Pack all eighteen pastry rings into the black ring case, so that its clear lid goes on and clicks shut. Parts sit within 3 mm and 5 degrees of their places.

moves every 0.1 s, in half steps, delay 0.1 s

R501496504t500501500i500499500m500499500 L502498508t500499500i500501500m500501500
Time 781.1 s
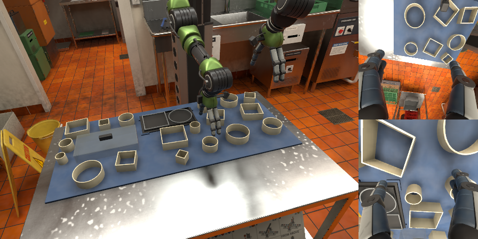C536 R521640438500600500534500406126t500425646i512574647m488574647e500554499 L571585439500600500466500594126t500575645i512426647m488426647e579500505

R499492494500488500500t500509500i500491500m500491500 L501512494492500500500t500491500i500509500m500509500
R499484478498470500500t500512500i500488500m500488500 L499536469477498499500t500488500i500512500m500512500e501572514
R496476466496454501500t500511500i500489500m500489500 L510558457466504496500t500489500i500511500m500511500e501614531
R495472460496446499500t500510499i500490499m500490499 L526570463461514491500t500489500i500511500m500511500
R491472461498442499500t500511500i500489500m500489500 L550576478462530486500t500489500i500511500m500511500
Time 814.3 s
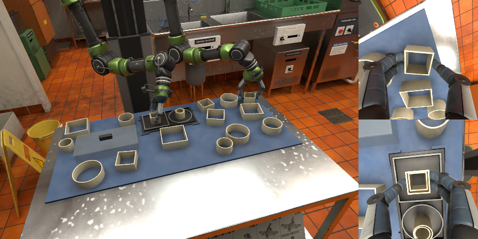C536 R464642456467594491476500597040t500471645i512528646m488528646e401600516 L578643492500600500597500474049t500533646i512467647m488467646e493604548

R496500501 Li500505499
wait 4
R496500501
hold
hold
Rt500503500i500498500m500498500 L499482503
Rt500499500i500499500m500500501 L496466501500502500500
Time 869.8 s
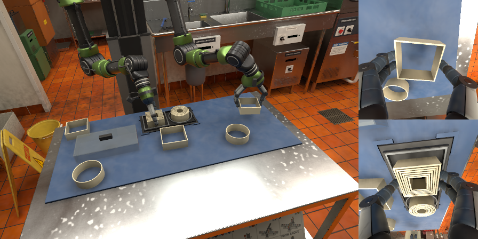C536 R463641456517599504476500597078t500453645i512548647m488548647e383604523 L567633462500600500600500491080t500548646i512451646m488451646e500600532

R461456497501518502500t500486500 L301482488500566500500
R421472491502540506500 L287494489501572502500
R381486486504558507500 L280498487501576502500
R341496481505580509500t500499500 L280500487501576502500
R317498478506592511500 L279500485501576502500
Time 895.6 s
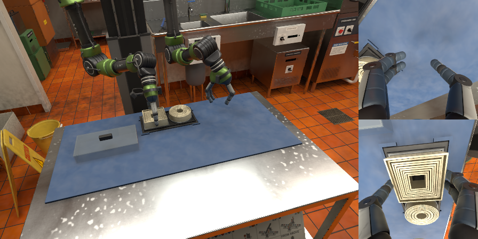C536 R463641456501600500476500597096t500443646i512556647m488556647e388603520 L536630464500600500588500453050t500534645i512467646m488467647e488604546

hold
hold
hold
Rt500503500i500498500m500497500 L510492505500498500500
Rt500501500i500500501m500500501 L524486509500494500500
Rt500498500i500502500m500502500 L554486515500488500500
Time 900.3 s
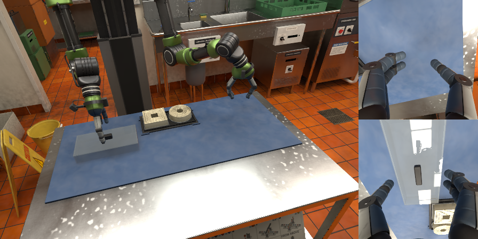C536 R418629419500600500475500597098t500442646i512557647m488558647e375602508 L560628470500600500598500481050t500534645i512467646m488467647e488601534

R499526503t500512500i500489500m500489500
R498522501t500512500i500489500m500489500
R498520501t500512500i500489500m500488500
R498518501t500512500i500489500m500488500
Rt500512500i500488500m500488500
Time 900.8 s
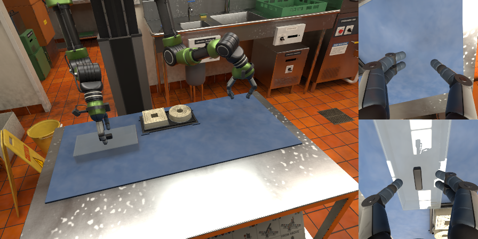C536 R419635419500600500475500597063t500460646i512541647m488541647e374603509 L560628470500600500598500481050t500534645i512467646m488467647e488601534

R499506503t500512500i500488500m500488500
R499504503t500512500i500487500m500488500
Rt500513500i500487500m500487500
Rt500513500i500487500m500487500
Rt500506500i500487500m500488500
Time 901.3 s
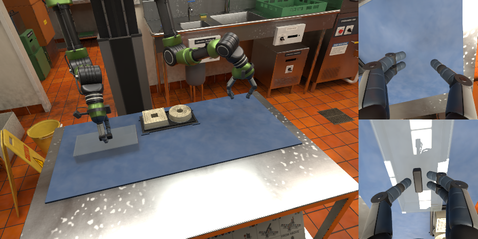C536 R419637419500600500476500597024t500481646i512523647m488521647e374603510 L560628470500600500598500481050t500534645i512467646m488467647e488601534

Rt500501499i500493499m500494499
Rt500503499i500498499m500499499
Rt500508497i500496498m500496498
Rt500513495i500493497m500493497
Rt500514494i500490496m500490496
Rm500490496
R497490503t500513495
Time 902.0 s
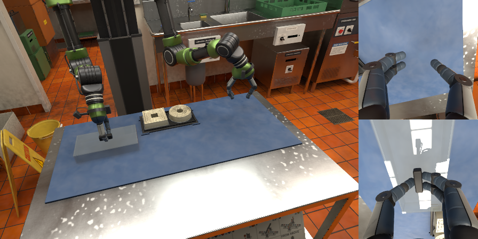C536 R419637419500600500475500597011t500486645i512514646m488514646e374603509 L560628470500600500598500481050t500534645i512467646m488467647e488601534

R497476503
R504456505
R515436512
R539430527
R567436547
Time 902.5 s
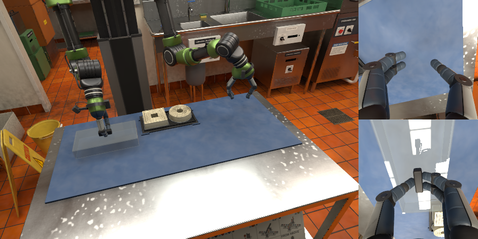C536 R420630420500600500476500597011t500486645i512514646m488514646e375602509 L560628470500600500598500481050t500534645i512467646m488467647e488601534

R595454569
R618474585
R630488595
R637496597
R637496599
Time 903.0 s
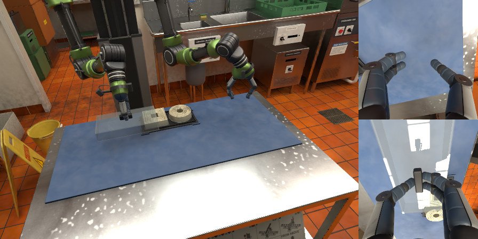C536 R442623435500600500475500597011t500486645i512514646m488514646e381602508 L560628470500600500598500481050t500534645i512467646m488467647e488601534

R637498599
R632496595
R621498588
R597498573500500500500
R569500553
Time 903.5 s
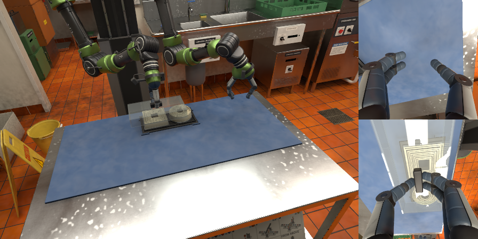C536 R470623454500600500476500597011t500486645i512515646m488514646e393599509 L560628470500600500598500481050t500534645i512467646m488467647e488601534

R541500533
hold
hold
hold
hold
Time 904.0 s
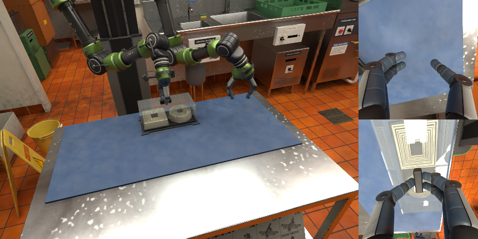C536 R477623459499600500476500597011t500486645i512515646m488514646e399597510 L560628470500600500598500481050t500534645i512467646m488467647e488601534

hold
R499508503502500499500
R501520502
R498536501
R498544501
R496542501
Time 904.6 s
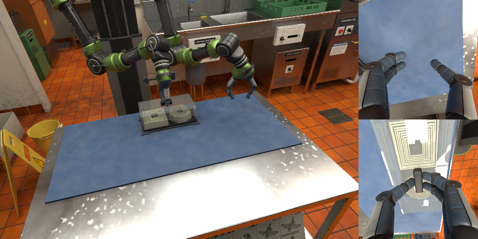C536 R478628459500600501476499597011t500486645i512515646m488514646e398597510 L560628470500600500598500481050t500534645i512467646m488467647e488601534

R498534501
R496524501
R496518501
R497512503
R499508503
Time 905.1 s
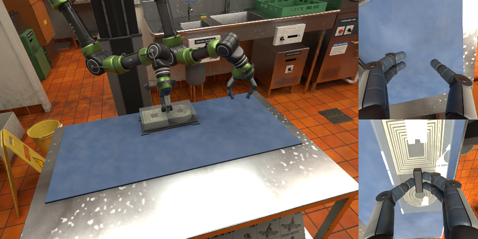C536 R478634459500600501476499597011t500486645i512515646m488514646e397598511 L560628470500600500598500481050t500534645i512467646m488467647e488601534

hold
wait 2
R498508501
R496516501
R496522501
R496526501t500511496m500489496
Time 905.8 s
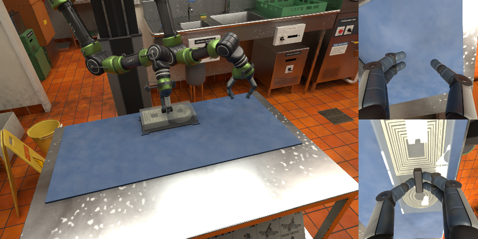C536 R478635459500600500476500597011t500487645i512515646m488515646e397598511 L560628470500600500598500481050t500534645i512467646m488467647e488601534

R496528501t500512495m500490497
hold
hold
R496516501
R496508501
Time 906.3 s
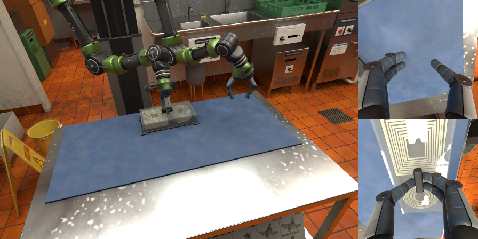C536 R478636459500600500476500597011t500487644i512515646m488515646e397598511 L560628470500600500598500481050t500534645i512467646m488467647e488601534

R496500501
R497494503
R497492503
hold
hold
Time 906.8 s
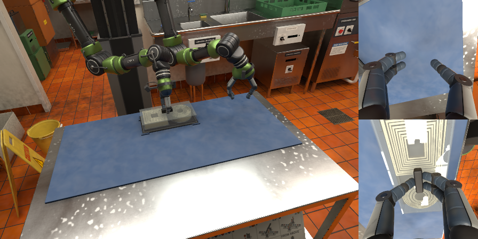C536 R478635459500600501476499597011t500487645i512515646m488515646e397598511 L560628470500600500598500481050t500534645i512467646m488467647e488601534

hold
R498496501t500507497i500495498m500495498
R498494501500500500500t500501500i500501500m500501500
R498482501t500499500i500502500m500502500
R498464501t500497500i500503500m500503500
R498438501t500496500i500503500m500503500
R497418503t500491500i500507500m500507500
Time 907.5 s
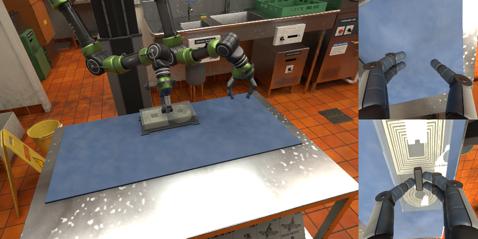C536 R478632459500600501476499597016t500484645i512518647m488518647e398597510 L560628470500600500598500481050t500534645i512467646m488467647e488601534

R496408501t500484500i500515500m500515500
R497412503t500483500i500516500m500516500
R498430501t500487500
R496452501
R498474501
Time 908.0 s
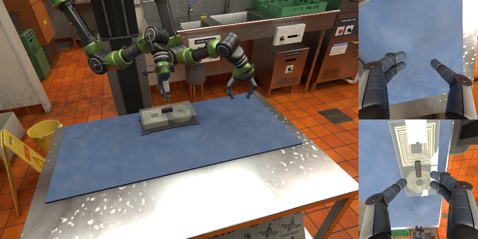C536 R478616459500600501476499597050t500466645i512533647m488533647e402595509 L560628470500600500598500481050t500534645i512467646m488467647e488601534

hold
hold
hold
hold
hold
